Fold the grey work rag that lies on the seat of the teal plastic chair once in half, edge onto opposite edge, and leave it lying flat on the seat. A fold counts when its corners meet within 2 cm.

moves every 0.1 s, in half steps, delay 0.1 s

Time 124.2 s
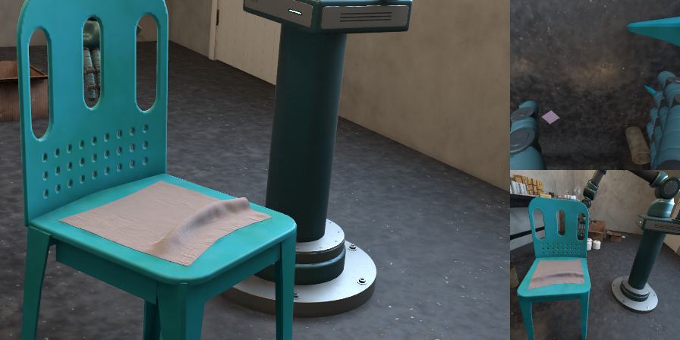C520 R420623711500600500552500415126t500424645i535574647m512574647r488574647l465574647

hold
R503502510500496500500t500503500i500496500m500496500r500496500l500496500
R509504524500490500500t500507500i500493500m500493500r500493500l500493500
R522506536500482497500t500510500i500490500m500490500r500490500l500490500
R539508545500476497500t500510499i500490499m500490499r500490499l500490499
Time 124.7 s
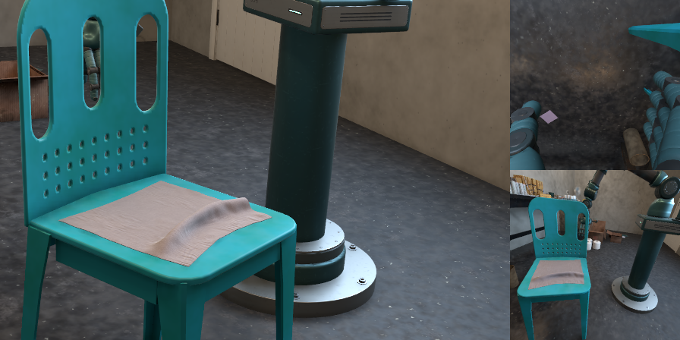C520 R423623715501600500558500419118t500431645i535566647m512566647r488566647l465566647

R561510541500470497500t500509499i500490499m500490499r500490499l500490499
R580512525500466497500t500508500i500490500m500490500r500490500l500490500
R590512507499462496500t500507499i500490500m500490500r500490500l500490500
R592512493499462496500t500507499i500489500m500489500r500489500l500489500
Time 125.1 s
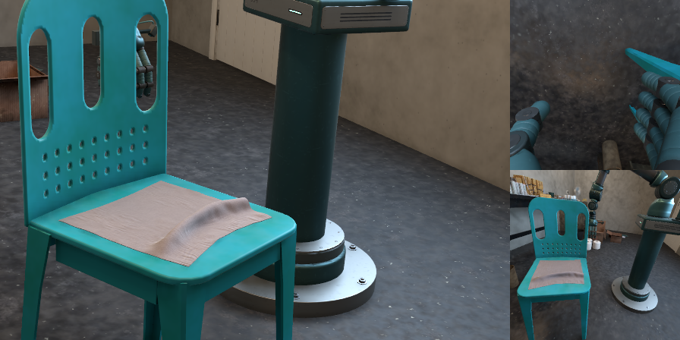C520 R440626721503600500578498438094t500440645i535552647m512552647r488552647l465552647

R593510479499462496500t500507499i500488500m500488500r500488500l500488500
R590510468502464496500t500508500i500488500m500488500r500488500l500488500
R587510461502462496500t500509500i500488500m500488500r500488500l500488500
R583510453499462496500t500510500i500489500m500489500r500489500l500488500
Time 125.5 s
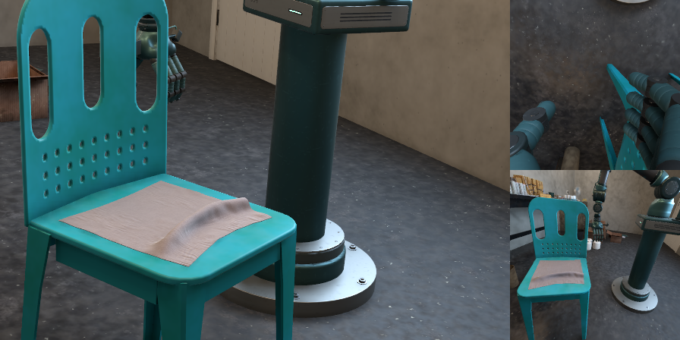C520 R457628715505600502591496458075t500446645i535540647m512540647r488540647l465540647

R579508449499464496500t500511500i500489500m500489500r500489500l500489500
R578508444499464496500t500512500i500488500m500488500r500488500l500488500
R576510441499462496500t500511500i500495500m500495500r500495500l500495500
R571510438499462496500t500511500i500495500m500495500r500495500l500495500
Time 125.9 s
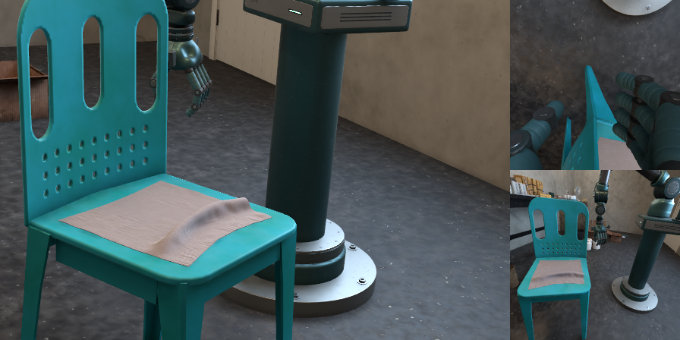C520 R475630703507600503599493488051t500459645i535527647m512527647r488527647l465527647

R567510433500462497500t500511500i500497500m500497500r500497500l500497500
R563510431502464496500t500512500i500497500m500497500r500497500
R561510425499464496500t500502500i500499500m500499500r500499500l500499500
R558510425499462496500t500507498i500496499m500496499r500496499l500496499
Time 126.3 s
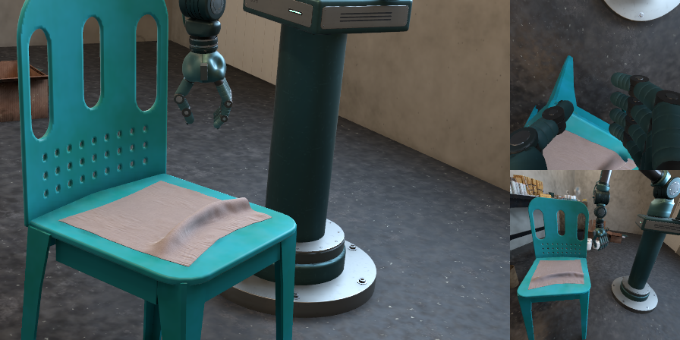C520 R487632690509599505599491511039t500467645i535525647m512525647r488525647l465524647

R554510420499462496500t500502499i500499500m500499500r500499500l500499500
R549512417499462496500t500505500
R543512416499464496500t500504500
R540512413499462496500t500504500l500501500
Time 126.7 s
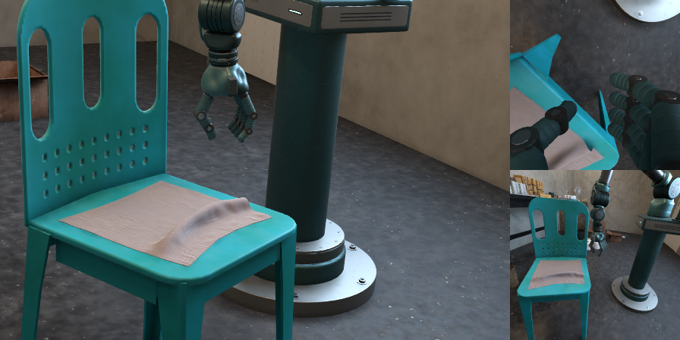C520 R497634673510599508592488537035t500471644i535523646m512523646r488523646l465523646

R534514411499462496500t500506499i500498500m500498500r500498500l500498500
R529516409500462497500t500501500i500501500m500501500r500501500l500501500
R521514408500464497500t500501500i500501500m500501500r500501500
R514514406499464496500
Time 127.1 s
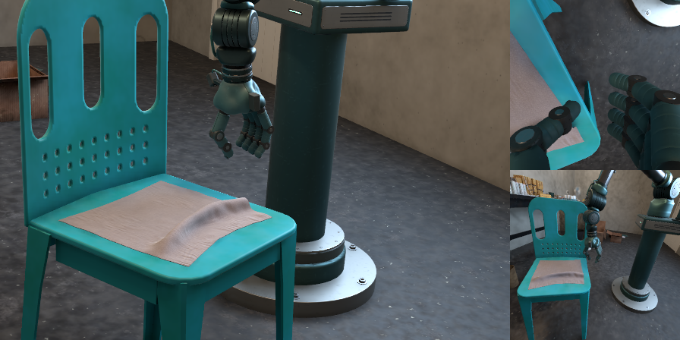C520 R504637654510599511578486561032t500474644i535524646m512524646r488524646l465523646

R508514411499466496500
R503514418497468497500
R500512433497474497500
R497510448499480498500
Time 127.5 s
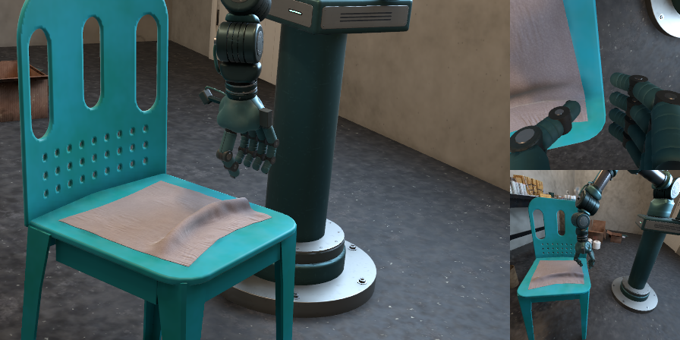C520 R505640637510599513562484577033t500474644i535524647m512524647r488524647l465524646

R498506468499488498500
hold
R499500498498498501500
hold
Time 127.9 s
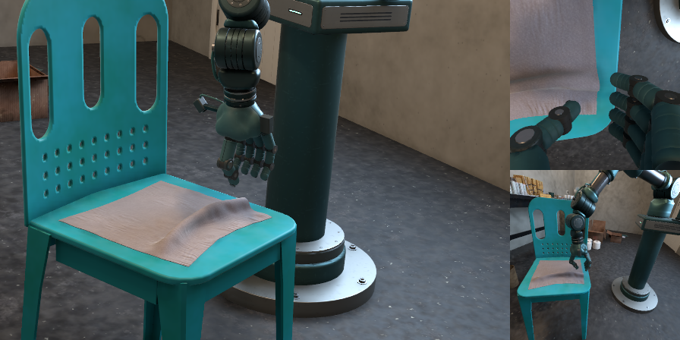C520 R505640633509599513557484581033t500474644i535524647m512524647r488524647l465524646

R500500500500500500500
hold
hold
R520526486
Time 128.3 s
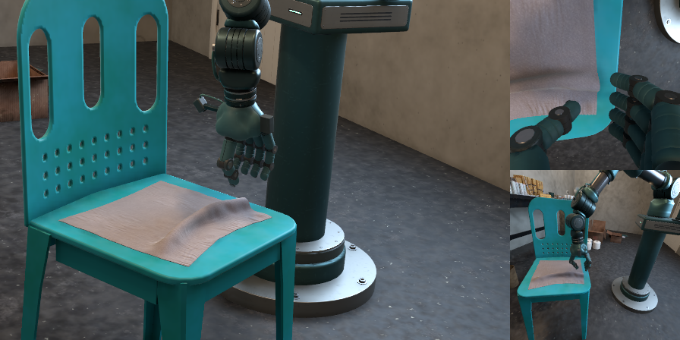C520 R504641633509599513557484581033t500474644i535524647m512524647r488524647l465524646

R535550477500502500500
R531556480
R509546492
R502536499
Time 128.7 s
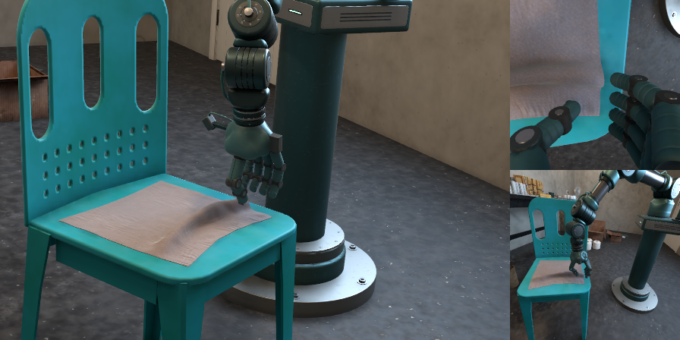C520 R509650630509599513558484580033t500474644i535524647m512524647r488524647l465524646

R500530500
R500522500
R501518502
R509512511
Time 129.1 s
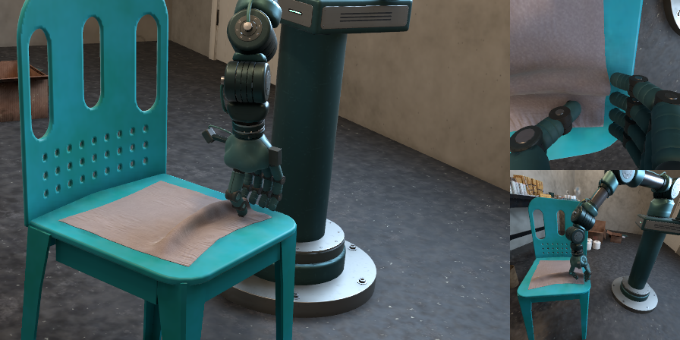C520 R509655629509599512558485580031t500476643i535524647m512524647r488524647l465524646

R516510523t500498501
R520510528t500498502
R520510531t500497502
R520510531
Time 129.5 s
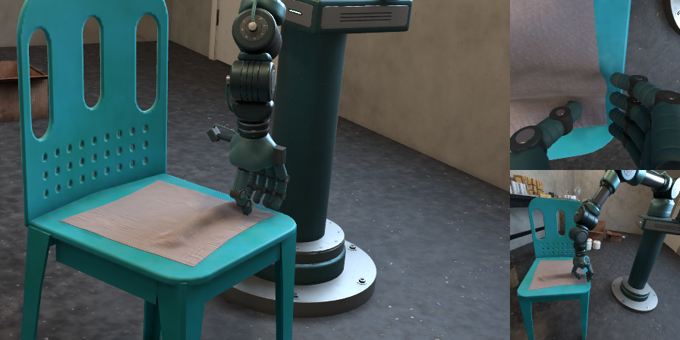C520 R513655634509599512558486580031t500475643i535524647m512524647r488524647l465524646

R520510531500500500500t500497502
R516514526492500506500t500497502
R512518518483500514500t500497502
R510520515477500519500
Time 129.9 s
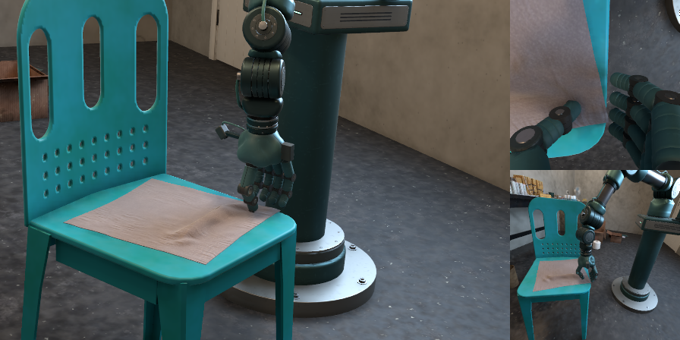C520 R515655637503600504558495581032t500474644i535524647m512524647r488524647l465524646

R507520515475500520500
R506520513475500520500
R504520512475500520500
R503520510474500521500
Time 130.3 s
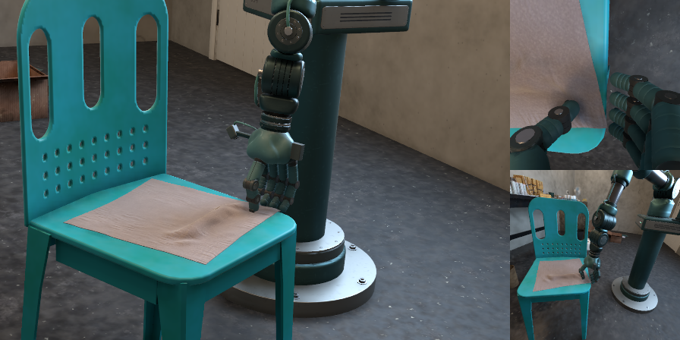C520 R516657638488598484557520579034t500472645i535524647m512524647r488524647l465524646

R503518510474500519500t500501500i500498500m500498500r500498500l500499500
R505514509484500513500t500504499i500499500m500499500r500499500
R505510509t500510497i500497499m500497499r500497499l500497499
R505506509t500502499i500498500m500498500r500498500l500498500
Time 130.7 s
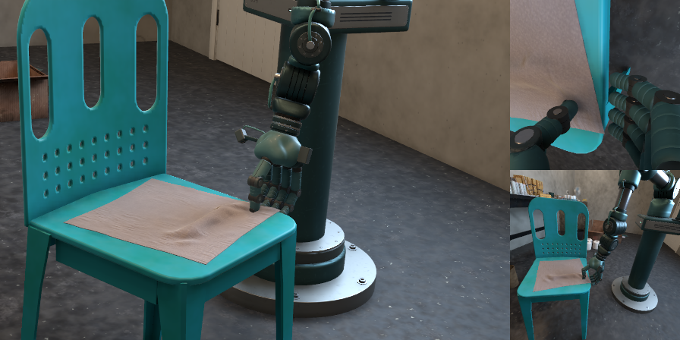C520 R517659639479593471555536576032t500472645i535522646m512522646r488522646l465523646

R504506512i500496500m500496500r500496500l500496500
R506506511i500496501m500496501r500496501l500496501
R506506511t500501500i500496500m500496500r500496500l500496500
R506504511t500501500i500495500m500495500r500495500l500495500
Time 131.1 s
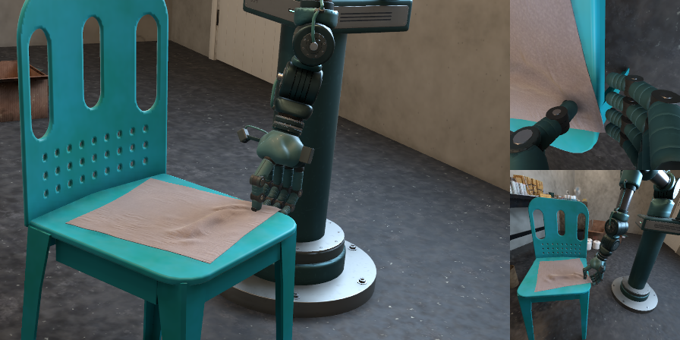C520 R518659641479593471555536576031t500470645i535519647m512519647r488519647l465519647

R506504511t500501500i500495500m500495500r500495500l500495500
R505504509t500501500i500495500m500495500r500495500l500495500
R505504509i500495500m500495500r500495500l500495500
R505504509t500501500i500495500m500495500r500495500l500495500
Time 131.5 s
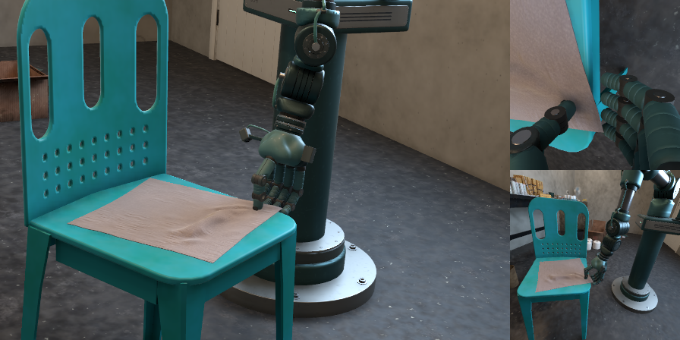C520 R519659642479593471555536576027t500468645i535512647m512512647r488512647l465513647

R508504509i500495500m500495500r500495500l500495500
Ri500495500m500495500r500495500l500495500
Rt500501500i500495500m500495500r500495500l500495500
Ri500495500m500495500r500495500l500495500
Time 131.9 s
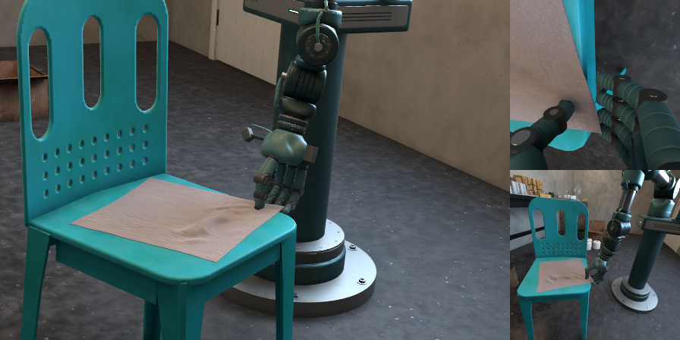C520 R519659643479593471555536576023t500466645i535507647m512507647r488507647l465508647

Ri500495500m500495500r500495500l500495500
Ri500494500m500494500r500494500l500494500
R498500501t500503499i500499499m500499499r500499499l500499499
R498498501t500512497i500496498m500496498r500496498l500497498
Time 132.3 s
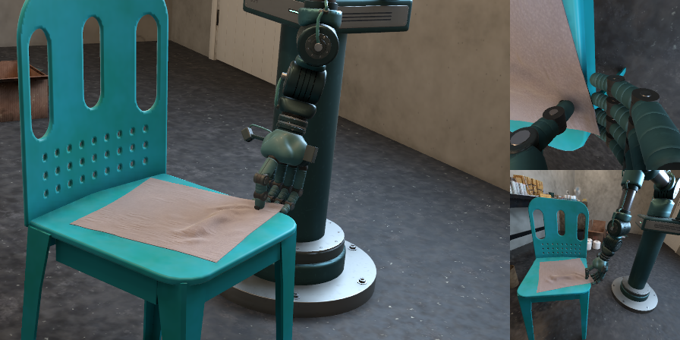C520 R519659643479593471555536576018t500466645i535502647m512502647r488502647l465502647

R500496500t500520495i500495497m500495497r500495497l500495497
R500492500i500495498m500495498r500495498
R501490502i500496499m500496499r500496499l500495499
R500490500i500496499m500496499r500496499l500496499
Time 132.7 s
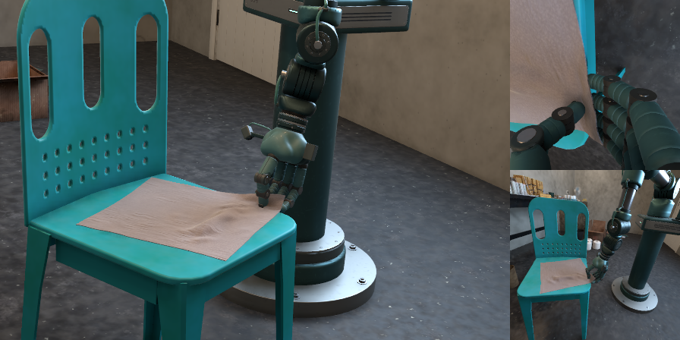C520 R519657643479594472555535576000t500483641i535497644m512497644r488497644l465497644

R500492500i500497500m500497500r500497500l500497500
R500492500
R500492500
R500494500t500504500
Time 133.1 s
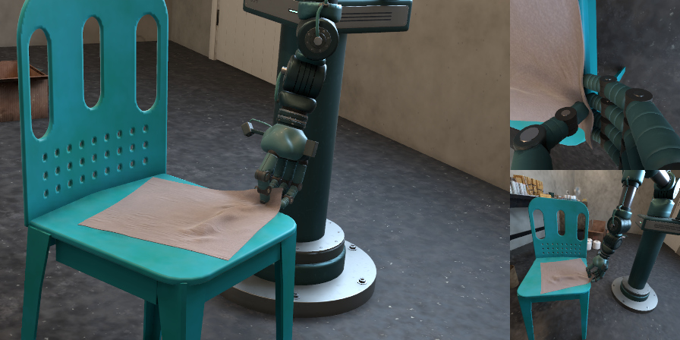C520 R519656643479594472555535576000t500483641i535495644m512496645r488496645l465495644

R500496500
hold
Rt500504499m500498499
Rr500498499
hold
R499496498
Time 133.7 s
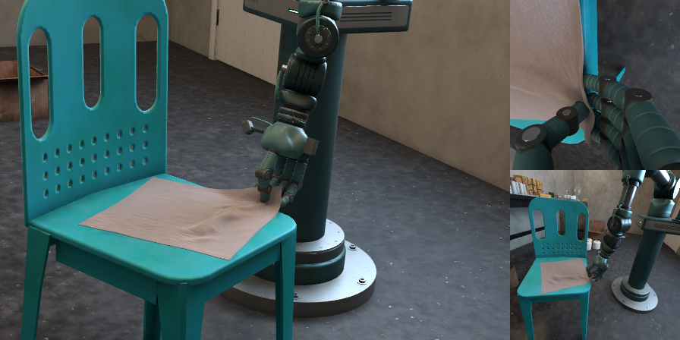C520 R519655643479594472555535576000t500484642i535495644m512497646r488497646l465495644

R496476488494500502500
R488452476491498505500i500501500
R485438466503498497500
R480434460517500489500
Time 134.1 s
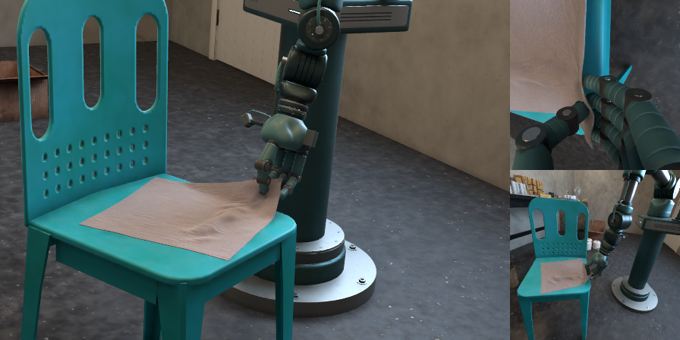C520 R517647639479593470554537576000t500484642i535495644m512497646r488497646l465495644

R478434454525500483500
R478438451526498481500
R477444446526498481500
R475450443525498483500
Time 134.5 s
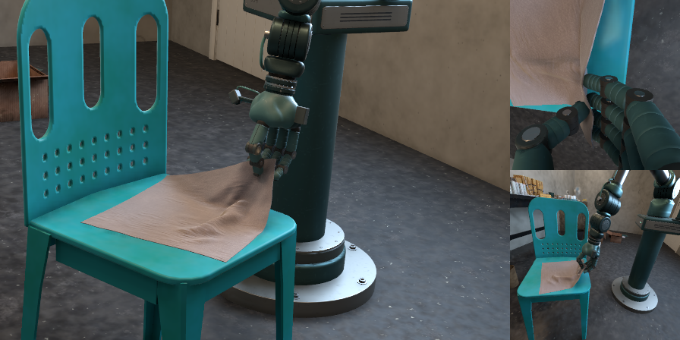C520 R513633628492599489557513581000t500484642i535495644m512497646r488497646l465495644

R472462443523498484500
R473472442517498486500
R473484442511498491500
R473494442
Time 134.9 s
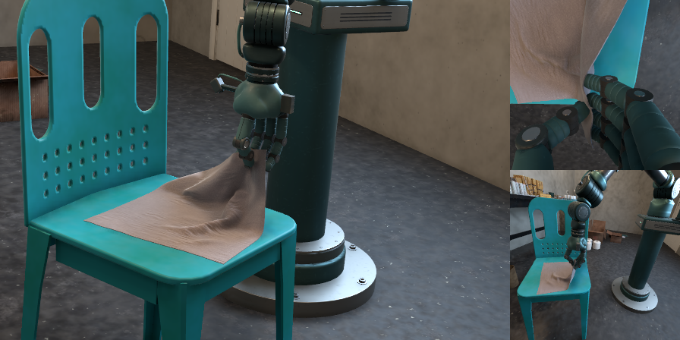C520 R507628616500600500556500583000t500484642i535495644m512497646r488497646l465495644

R473508442
R473518442
R475530443
R476538445498498501500
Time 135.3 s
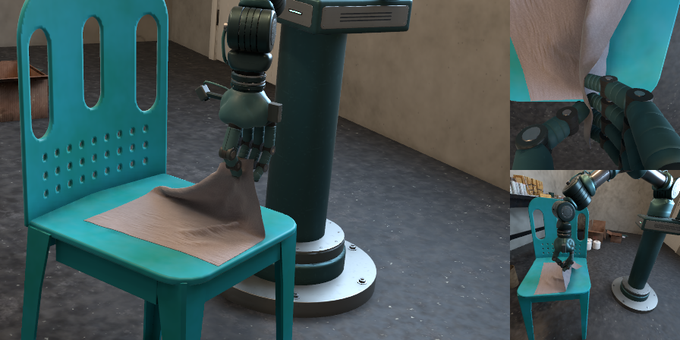C520 R502632603500600501556499583000t500484642i535495644m512497646r488497646l465495644

R477548449494498502500
R479554452487498503500
R480560457478500505500
R483558463472500507500
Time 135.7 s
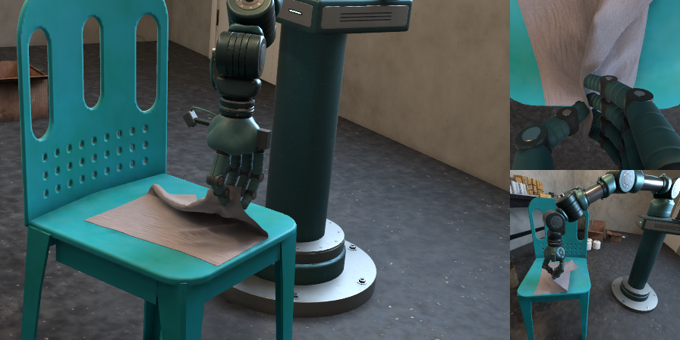C520 R498642595499600493555507583000t500484642i535495644m512497646r488497646l465495644

R488538476479500506500
hold
hold
hold
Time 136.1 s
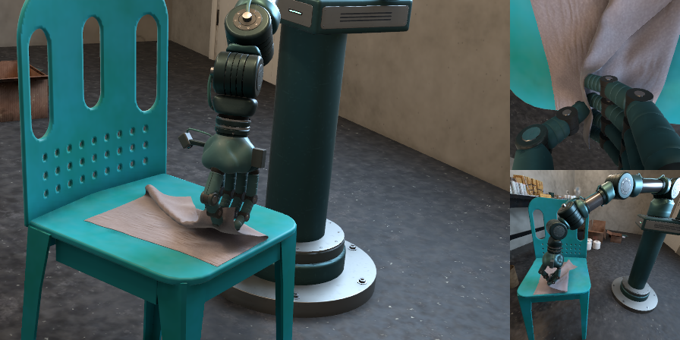C520 R497647592496599484555515582000t500484642i535495644m512497646r488497646l465495644

hold
hold
hold
R497490490496498501500
R494484479491498502500
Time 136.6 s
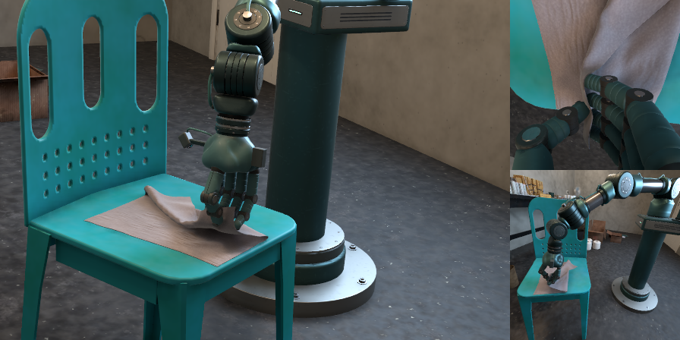C520 R496646591496598483554517582000t500484642i535495644m512497646r488497646l465495644

R492488471487500503500
R492502471485500504500
R491516473484500503500
R494526479484500503500
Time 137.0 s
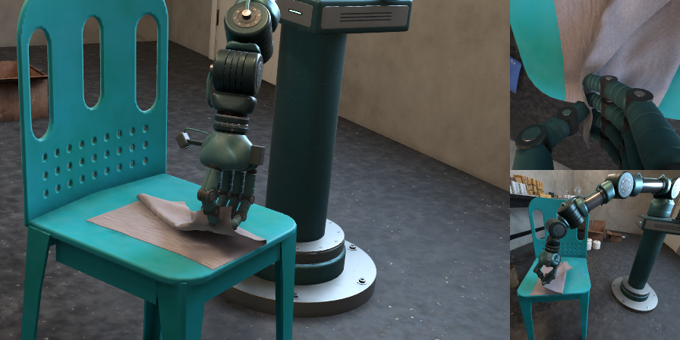C520 R495646585494596473553526581000t500484642i535495644m512497646r488497646l465495644

R496530485485500504500
R500530490488500504500
R499522496491500502500
hold
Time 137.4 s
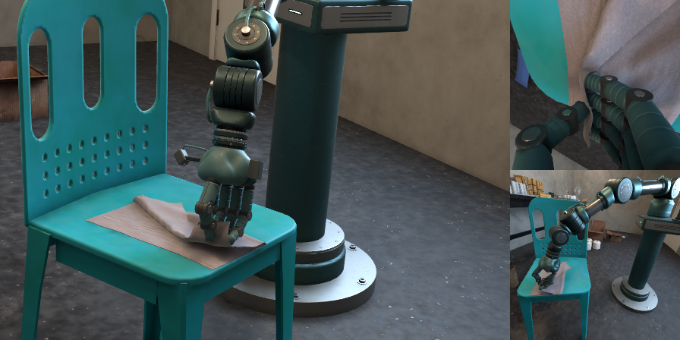C520 R494652583492593465553534578000t500484642i535495644m512497646r488497646l465495644

hold
hold
hold
R499500493496504501500
R496502485490506500500
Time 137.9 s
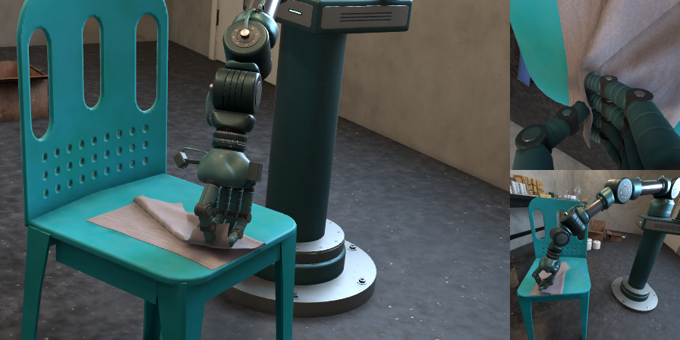C520 R494651582491593464554535577000t500484642i535495644m512497646r488497646l465495644

R495504484487504500500
R493504485486502501500r500498499
R494502487487502503500t500504500i500503501m500502500r500502500l500504501
R494498489490500503500t500503502i500511502m500509501r500509501l500511502
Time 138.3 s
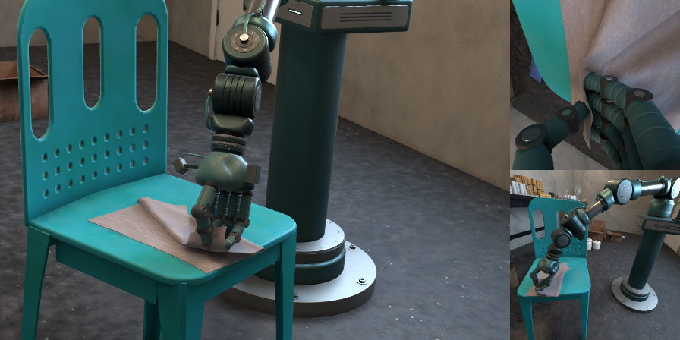C520 R493652579490589456555542572000t500484642i535496644m512498646r488498646l465496644

R493496488490500503500t500500502i500517502m500515501r500512500l500513501
R490496485488500504500t500501503i500512502m500512501r500512501l500513502
R489496486488500504500t500497502i500511501m500510501r500511501l500512502
R487496484487500503500t500499501i500505500m500504500r500506501l500507501
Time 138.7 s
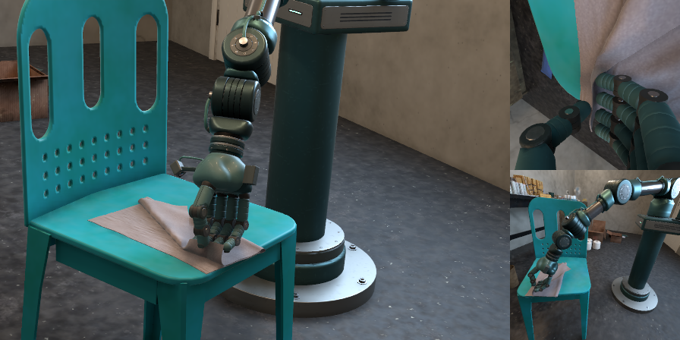C520 R491651576487585449554549569008t500485644i535511647m512511647r488511646l465510646

R486494483484500505500t500496500i500506500m500506500r500506500l500507500
R488496482484500505500t500499500i500501500m500501500r500501500l500501500
R489494483485500504500t500496500i500504500m500504500r500504500l500504500
R490494488490500503500t500493500i500506500m500506500r500507500l500506500
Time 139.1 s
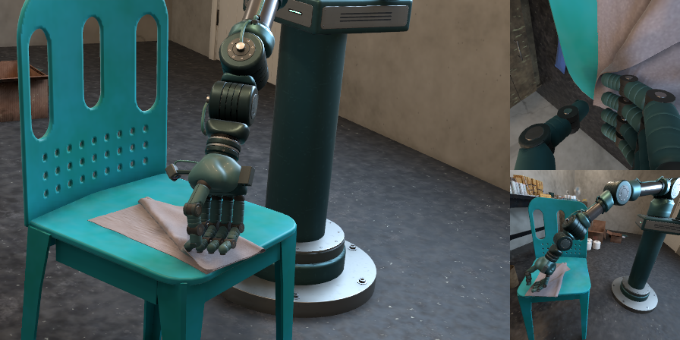C520 R488650572485578439552559562016t500482644i535516647m512516647r488516647l465516647

R492492491498500501500i500507500m500507500l500507500
R496488495509500498500
R505472506521500494500
R513456516527500491500
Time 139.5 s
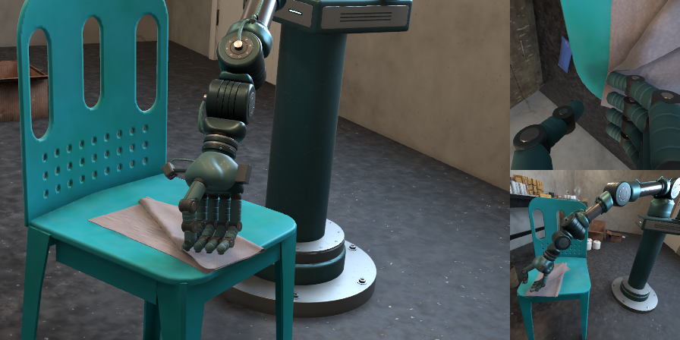C520 R488645572487583446553552567027t500477644i535522647m512522647r488521647l465522647

R510466512521500494500
R506488508
R503502503
hold
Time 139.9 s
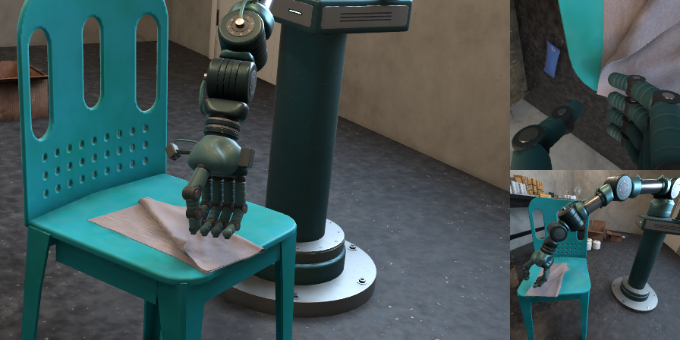C520 R489643573488587452554546570027t500476644i535522647m512522647r488522647l465522647

hold
R495498522509512495500t500504500i500496500m500496500r500496500l500496500
R488496546518526488500t500507500i500493500m500492500r500493500l500493500
R482496566527536483500t500510500i500490500m500489500r500490500l500490500
R479502576532540479500t500505500i500495500m500494500r500495500l500494500
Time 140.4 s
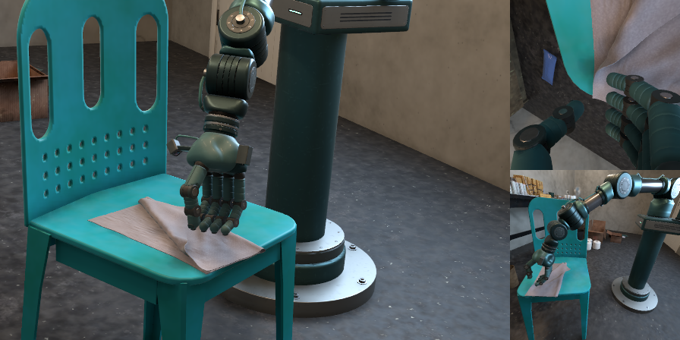C520 R488642580488591461565537567020t500480644i535518647m512517647r488517647l465518647

R477508583534544478500t500505500i500495500m500495500r500495500l500494500
R477518583534546478500t500503499i500499499m500498499r500498499l500498499
R482524573531540480500t500509497i500496499m500496499r500496499l500496499
R484526559524532486500t500503500i500498500m500499500r500499500l500499500
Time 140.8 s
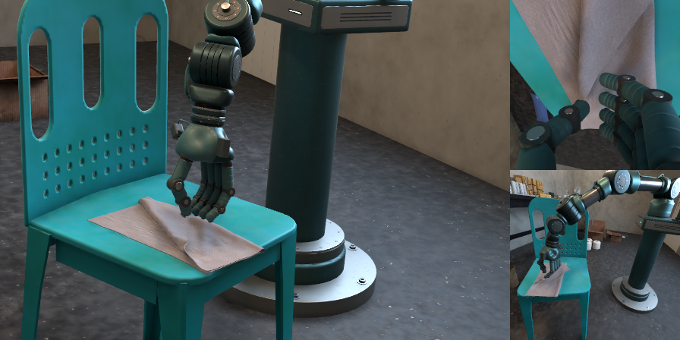C520 R483646599495599488588509546007t500486644i535512646m512511646r488511646l465511646

R491532533511518491500t500504499i500498500m500498500r500498500l500498500
R497544515500506497500t500499501i500500501m500501500r500500501l500500501
R499542506496500501500
R501530502m500501500l500501500
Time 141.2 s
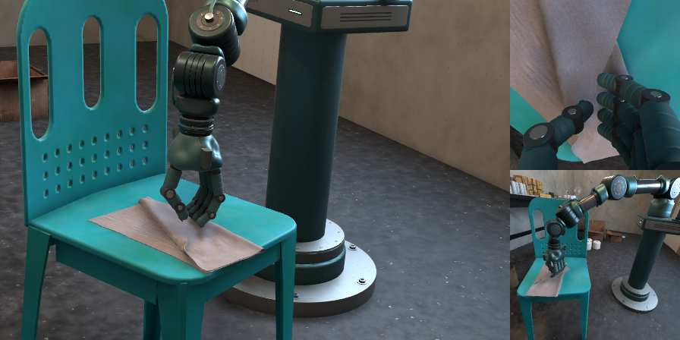C520 R482653603498600492592505539004t500488644i535511647m512510646r488510647l465510647

R506518511503500500500
R512508521509500498500
R523506538512500496500
R532506552512500496500
